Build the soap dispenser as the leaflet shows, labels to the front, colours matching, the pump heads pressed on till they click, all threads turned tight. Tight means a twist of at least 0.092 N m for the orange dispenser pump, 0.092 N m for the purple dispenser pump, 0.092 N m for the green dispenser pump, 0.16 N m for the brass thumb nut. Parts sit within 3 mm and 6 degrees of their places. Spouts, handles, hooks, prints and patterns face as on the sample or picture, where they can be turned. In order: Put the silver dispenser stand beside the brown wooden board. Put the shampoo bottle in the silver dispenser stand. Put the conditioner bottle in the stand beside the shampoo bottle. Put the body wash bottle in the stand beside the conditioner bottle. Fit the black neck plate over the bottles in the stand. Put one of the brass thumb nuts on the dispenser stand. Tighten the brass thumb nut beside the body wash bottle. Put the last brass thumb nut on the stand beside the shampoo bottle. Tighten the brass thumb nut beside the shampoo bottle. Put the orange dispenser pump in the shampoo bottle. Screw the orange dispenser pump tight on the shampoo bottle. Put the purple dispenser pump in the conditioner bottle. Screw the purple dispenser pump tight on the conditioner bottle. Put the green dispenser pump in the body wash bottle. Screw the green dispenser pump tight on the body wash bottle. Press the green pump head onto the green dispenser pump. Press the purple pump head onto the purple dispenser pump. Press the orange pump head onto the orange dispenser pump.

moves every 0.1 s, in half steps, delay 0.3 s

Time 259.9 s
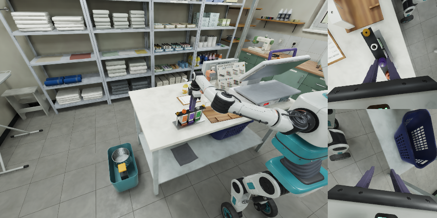C537 R777722454483593533517469594059e800658357 L557656456500600501494501400031e572588382

L498502501500588500500
L498502501500554500500
L501502502500518500500
Le502492499
hold
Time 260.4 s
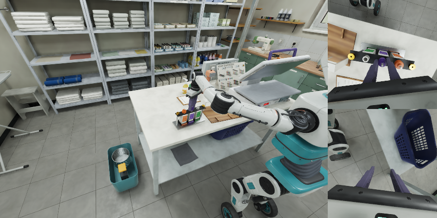C537 R777722454483593533517469594059e800658357 L556656456500600500421500439031e571590382

L500502500500500500500
L500502500500500500511
hold
hold
hold
L498500501500492500500
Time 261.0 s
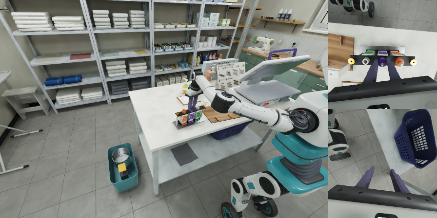C537 R777722454483593533517469594059e800658357 L557656456500600500419500442031e572589382

L500500500500456500500
L501500502500416500500
L500500500500398500500
L500500500500396500500
L500500500500396500500e502492499
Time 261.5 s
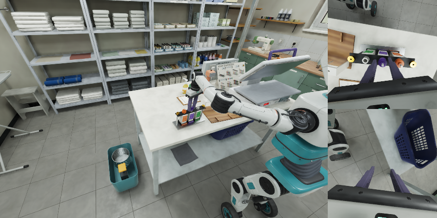C537 R777722454483593533517469594059e800658357 L557656456500600500435500424042e572589382

L500500500500396500500
L500498500500396500500
L500500500500396500500
L500500500500396500500
L500500500500396500500e502494495
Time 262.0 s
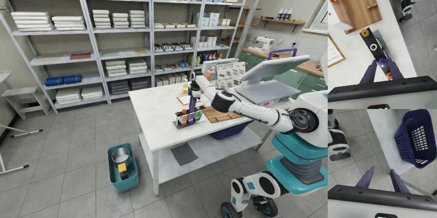C537 R777722454483593533517469594059e800658357 L557656456500600500529500404042e572588382

L500500500501396502500
L501500502501396502500
L500500500500396500500
L499500498500394500500e501496497
L500500500500394500500
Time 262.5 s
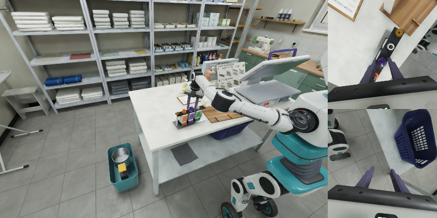C537 R777722454483593533517469594059e800658357 L557656456500600500596500473042e572587382

L501500502500396500500
L500500500500396500500e502492499
L500500500500396500500
L500500500500396500500
L500500500500396500500
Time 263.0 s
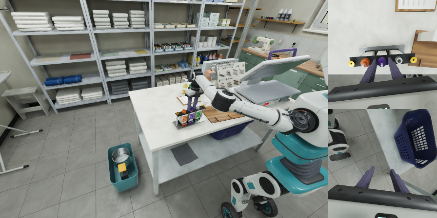C537 R777722454483593533517469594059e800658357 L557656456500600500574500567042e572586382

L500500500500396500500
L500500500500396500500
L500500500500396500500
L500500500500396500500
L500500500500396500500
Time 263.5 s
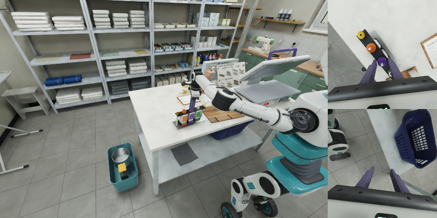C537 R777722454483593533517469594059e800658357 L557656456500600500484500599042e572586382

L499500498500402500500
L499500498500440500500
L500500500500480500500
hold
L500500500498500501487
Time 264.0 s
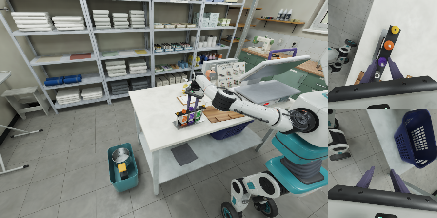C537 R777722454483593533517469594059e800658357 L557656456500600501411500545042e572586382

hold
hold
hold
hold
hold
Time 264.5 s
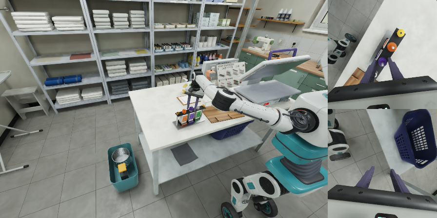C537 R777722454483593533517469594059e800658357 L557656456500600500409500542038e572586382

L500500500500508500500
L500500500500546500500
L500500500500584500500
L500500500500600500500
L500500500499604498500
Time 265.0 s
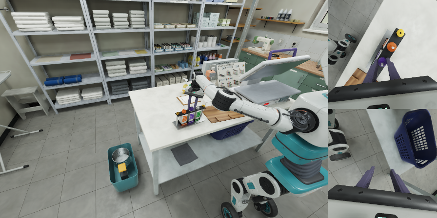C537 R777722454483593533517469594059e800658357 L557656456500600500413500548031e572586382

L501500502499604498500e502498504
L501500502500604500500
L502500499502606499500
L500500500502606499500
L500500500500604500500
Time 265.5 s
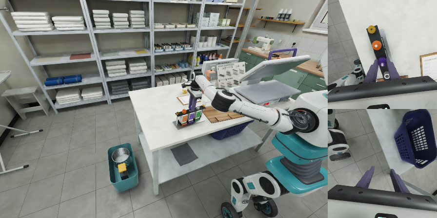C537 R777722454483593533517469594059e800658357 L556656456500600500490500599031e572587383

L500500500500604500500e500498500
L500500500500604500500
L501500502500604500500
L500502500500604500500
L500500500502604499500
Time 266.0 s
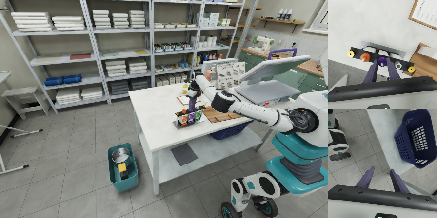C537 R777722454483593533517470594059e800658357 L557656456500600500585500553031e572588382

L500500500500604500500
L500500500500604500500e500498504
L501500502499604498500
L501500502499604498500
L500500500500604500500
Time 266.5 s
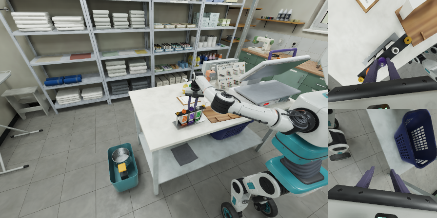C537 R777722454483593533517469594059e800658357 L557657456499600500594501467031e572589382

L500500500502606499500
L500500500502606499500e499498498
L500500500500604500500
L500500500500604500500
L500500500500604500500
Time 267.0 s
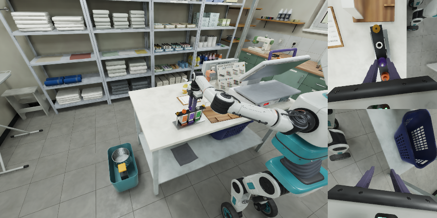C537 R777722454483593533517469594059e800658357 L557657456500600500522500402031e571590382

L500500500500604500500
L500500500500596500500
L500500500500560500500
hold
hold
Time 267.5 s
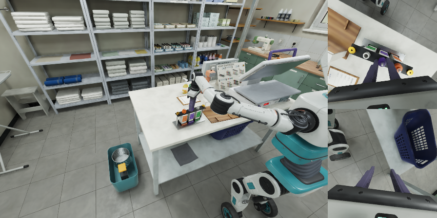C537 R777722454483593533517469594059e800658357 L556657456500600500425500434031e571591382

L500500500500500500500
hold
L500500500500500500511
hold
hold
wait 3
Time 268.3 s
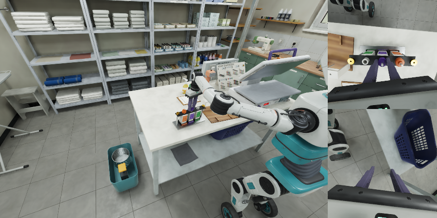C537 R777722454483593533517469594059e800658357 L556657456500600500419500442031e571591382

L500500500500492500500e502492499
L500500500500456500500
L502498499500416500500
L502500499500398500500
L500500500500396500500
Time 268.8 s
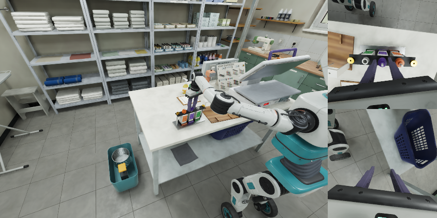C537 R777722454483593533517469594059e800658357 L556657456500600500428500430042e572590382

L500500500500396500500e501494502
L500500500500396500500
L500500500500396500500
L500500500500396500500
L500500500500396500500
